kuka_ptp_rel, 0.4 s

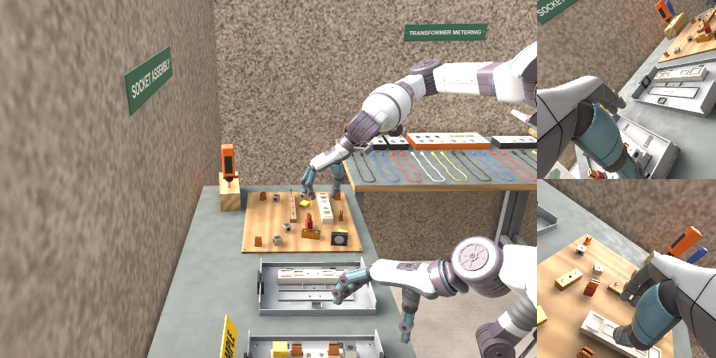R joints 88 66 -89 122 39 -59 65, 643 -258 945, 4 1 -100, 100 9 4, 46, tips 21 24 154, 34 91 155, 9 91 154. L joints 62 90 -70 131 25 -26 50, 557 345 971, 32 -4 -95, -84 45 -30, 119, tips 21 14 152, 30 -130 154, 6 -130 154. Torso joints 514. Base. Camera 697 1068 1592, 9 -91 -41, -100 -9 -1

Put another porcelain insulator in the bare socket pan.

R: PTP_REL {A1 -2.53, A2 3.49, A3 -0.24, A4 -0.08, A5 -1.61, A6 3.89, A7 -1.36}
R: GRIP(45.8)
L: PTP_REL {A1 0.00, A2 0.00, A3 0.00, A4 -0.06, A5 0.05, A6 0.07, A7 -0.04}
